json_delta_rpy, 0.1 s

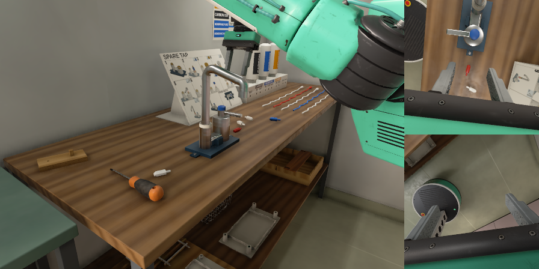R 442 -520 326, 0 0 -100, 0 -100 0, 110. L 555 144 228, -11 26 -96, 92 40 0, 53. Base. Camera -168 676 351, 81 -46 -36, -49 -87 1

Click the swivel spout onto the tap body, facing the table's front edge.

{"done": true}
